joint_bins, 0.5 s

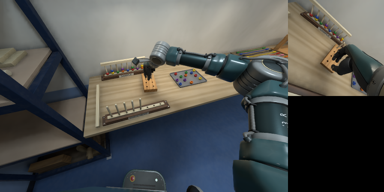R joints 99 30 -97 95 69 -62 51, 618 3 1037, 0 -1 -100, 94 34 0, 13, tips 15 33 124, 24 61 126, 7 61 125, -10 41 66, -22 39 60. Torso joints 701. Base. Camera 132 2 1419, 65 3 -76, 5 -100 0

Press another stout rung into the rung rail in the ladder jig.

115 94 135 18 164 150 44 35 128 128 128 128 128 128 128 128 128 128 128 128 128 128 128 127 128 128 128
